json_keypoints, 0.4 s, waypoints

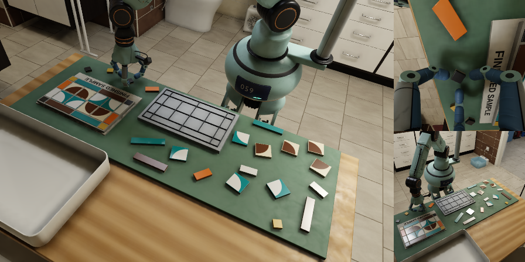R 342 -397 874, -1 0 -100, 82 -58 -1, 40, tips 0 -28 133, 24 14 133, -24 14 133. Base. Camera 1032 128 1516, -65 -23 -72, -42 90 9
{"arm": {"points": [343.2, -396.7, 994.1, 317.9, -379.3, 874.3, 367.0, -414.0, 874.0], "thumb": [0.0, -28.0, 132.7], "index": [24.4, 14.0, 132.5], "middle": [-24.4, 14.0, 132.5]}, "base": [0.0, 0.0, 0.000]}

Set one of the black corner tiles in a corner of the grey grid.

{"arm": {"points": [345.3, -397.9, 980.9, 320.1, -380.7, 861.0, 369.7, -415.3, 860.8], "thumb": [0.0, -27.7, 132.1], "index": [24.6, 13.7, 132.6], "middle": [-24.6, 13.7, 132.6]}, "base": [0.0, -0.1, 0.000]}
